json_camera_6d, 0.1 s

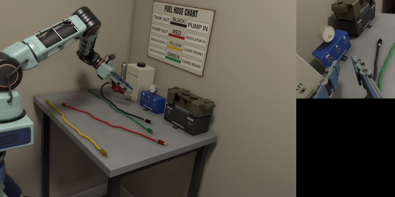R -100 -49 1488, 75 64 15, -11 35 -93, 32. Base. Camera 580, 12 -93 -34
{"arm": {"position": [-0.100, -0.049, 1.488], "rotation": [0.653, -0.679, -0.334, -0.111, 0.351, -0.930], "gripper": 0.032}, "base": [0.000, 0.000, 0.000]}

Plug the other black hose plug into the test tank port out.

{"arm": {"position": [-0.073, -0.025, 1.448], "rotation": [0.641, -0.654, -0.402, -0.252, 0.315, -0.915], "gripper": 0.032}, "base": [0.000, 0.000, 0.000]}
